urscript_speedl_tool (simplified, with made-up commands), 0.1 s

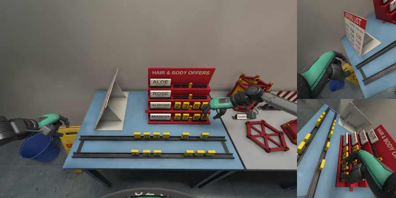R 334 535 389, -1 100 4, -94 -2 35, 30, tips 15 25 125, 24 69 126, 6 70 125, -10 41 66, -21 39 60. L -378 482 263, 0 100 0, 0 0 -100, 5, tips 15 -39 124, 21 -82 125, 6 -37 72, -10 -40 66, -22 -39 60. Base. Head 0 46. Camera 668, 0 72 69, 100 0 0

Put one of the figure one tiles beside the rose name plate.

right: speedl(in_tool([0.116, -0.007, 0.027, -0.02, 0.02, -1.36]), a=5)
right: rq_move(177)
right: set_thumb([0.000, 0.000, 0.000])
right: set_index([0.000, 0.000, 0.000])
right: set_middle([0.000, 0.000, 0.000])
right: set_ring([0.000, 0.000, 0.000])
right: set_little([0.000, 0.000, 0.000])
left: speedl(in_tool([0.000, 0.000, 0.000, 0.00, 0.00, 0.00]), a=5)
left: rq_move(242)
left: set_thumb([0.000, 0.000, 0.000])
left: set_index([0.000, 0.000, 0.000])
left: set_middle([0.000, 0.000, 0.000])
left: set_ring([0.000, 0.000, 0.000])
left: set_little([0.000, 0.000, 0.000])
set_base([0.000, 0.000, 0.00])
set_head([0.00, 0.00])
